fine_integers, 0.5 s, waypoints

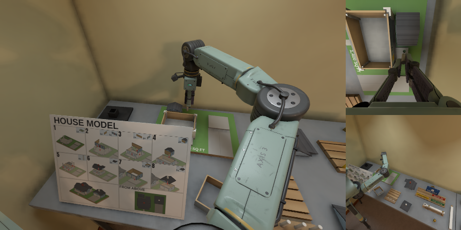R 794 211 877, 0 -1 -100, 97 26 0, 8. Base. Camera 232 36 1318, 67 31 -67, 42 -91 0
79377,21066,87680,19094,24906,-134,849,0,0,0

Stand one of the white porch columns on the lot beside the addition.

79545,21120,84904,19080,24884,-43,27,3,-13,-1
